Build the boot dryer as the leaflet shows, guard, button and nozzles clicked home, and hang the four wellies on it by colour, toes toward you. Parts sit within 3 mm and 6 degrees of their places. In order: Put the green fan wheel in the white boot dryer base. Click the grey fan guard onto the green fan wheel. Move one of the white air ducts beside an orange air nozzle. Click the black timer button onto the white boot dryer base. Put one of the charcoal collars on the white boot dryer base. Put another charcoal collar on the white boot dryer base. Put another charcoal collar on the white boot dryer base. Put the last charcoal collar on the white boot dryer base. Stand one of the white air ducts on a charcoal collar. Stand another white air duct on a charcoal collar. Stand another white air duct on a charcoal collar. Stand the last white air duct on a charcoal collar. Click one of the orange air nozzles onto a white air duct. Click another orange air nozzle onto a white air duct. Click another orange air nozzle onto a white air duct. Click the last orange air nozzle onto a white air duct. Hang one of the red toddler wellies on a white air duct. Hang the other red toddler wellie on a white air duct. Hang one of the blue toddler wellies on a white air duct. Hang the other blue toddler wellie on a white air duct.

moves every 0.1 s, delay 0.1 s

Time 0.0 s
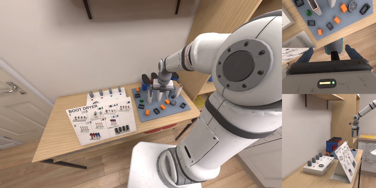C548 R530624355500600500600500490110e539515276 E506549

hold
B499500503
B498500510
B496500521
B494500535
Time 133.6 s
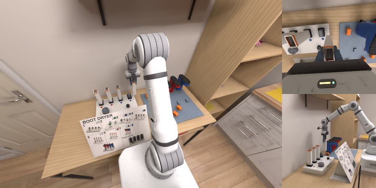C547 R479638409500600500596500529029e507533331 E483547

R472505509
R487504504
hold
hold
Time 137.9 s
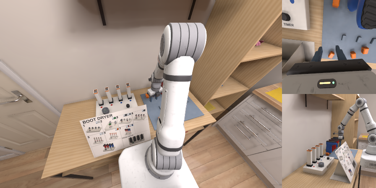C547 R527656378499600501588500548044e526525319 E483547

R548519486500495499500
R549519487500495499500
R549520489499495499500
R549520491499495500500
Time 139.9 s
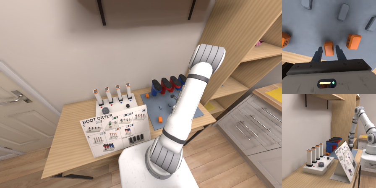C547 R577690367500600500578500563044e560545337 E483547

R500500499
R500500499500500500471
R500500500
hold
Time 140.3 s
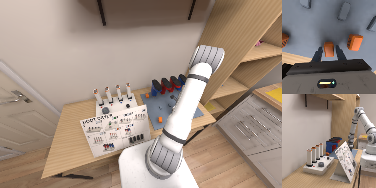C547 R577691367500600500578500563044e561545338 E483547

hold
hold
hold
hold
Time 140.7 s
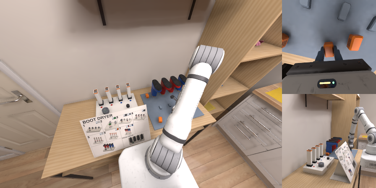C547 R577691367500600500578500563029e561545338 E483547

hold
R495490501
R488479502500501500500
R473473503500502500500
R459472505500503500500
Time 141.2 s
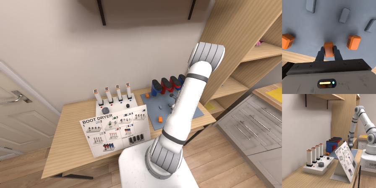C547 R573686368500600500578500562029e558542336 E483547

R452474507500503500500
R450475508500503501500
R449476507500503501500
R449476507500503501500
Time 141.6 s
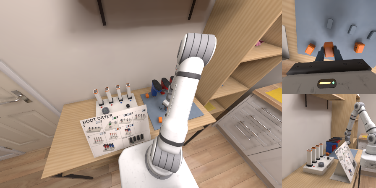C547 R553675371500600500581499558029e543534331 E483547

R449477507500503501500
R449478507500503501500
R448479508500503501500
R448479508500503500500
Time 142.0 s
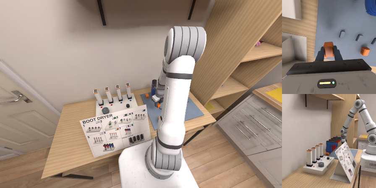C547 R531665374500600501584499555029e530528324 E483547

R448479508500503500500
R448479508500503501500
R447480508500503501500
R447481508500503501500
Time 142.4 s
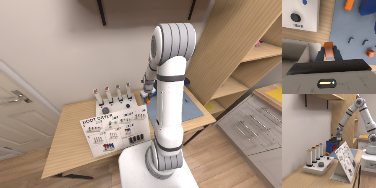C547 R509656377501600501586499551029e519525319 E483547

R447482508500503501500
R447482508500503501500
R447482508499504501500
R447483508499504501500
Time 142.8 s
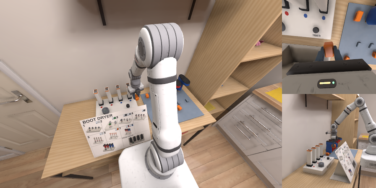C547 R486648380500600501588499547029e511525316 E483547

R447484508500503500500
R447484508500503500500
R446485508500503501500
R446486508500503501500
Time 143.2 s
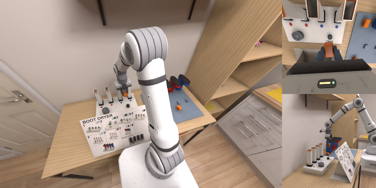C547 R463641383500600500591500542029e502527318 E483547

R446486508500503501500
R446486508500504501500
R446487508500504500500
R446488508500503500500
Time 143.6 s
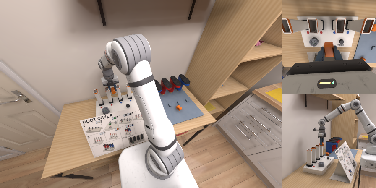C547 R440635386500600500593500537029e492532320 E483547

R445489507500503501500
R446490507501503501500
R447493508501503500500
R449498508500503500500
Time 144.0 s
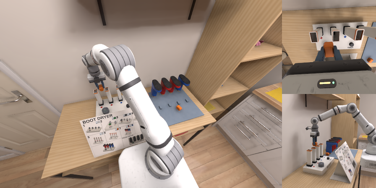C547 R417631389500600500594500533029e480541325 E483547

R462507505
R478513503500501501500
R492509501
hold
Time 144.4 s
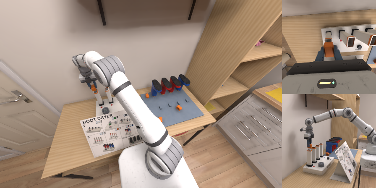C547 R403634391500600500595500531029e469552329 E483547

hold
hold
R501506500501501500500
R501511500
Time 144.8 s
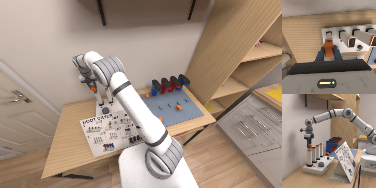C547 R403634391500600500595500530029e469552329 E483547

R500513500
R500512500
R500511500
R500511500
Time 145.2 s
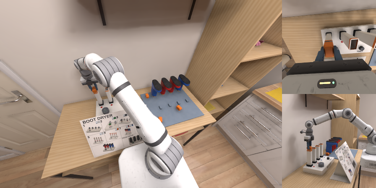C547 R403639391500600501595500530029e468553330 E483547

R500514500
R500514500
R501518500
R500521500
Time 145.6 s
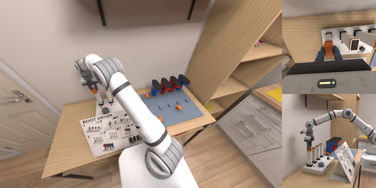C547 R402640392499600502595501530029e467554330 E483547

hold
R500517500
hold
hold
R500509500
